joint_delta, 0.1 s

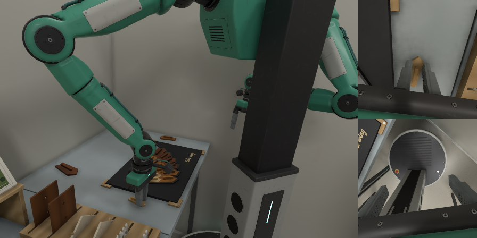R joints -40 3 -18 132 0 -91 9, 176 -132 179, -2 15 -99, 12 -98 -16, 110. L joints -22 65 -72 106 -8 -40 -48, 8 384 23, 0 0 -100, -69 73 0, 19. Torso joints 945. Base. Camera -623 543 561, 86 -38 -34, -38 -92 7

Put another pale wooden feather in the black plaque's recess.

L500501500500501501500496 B500500500
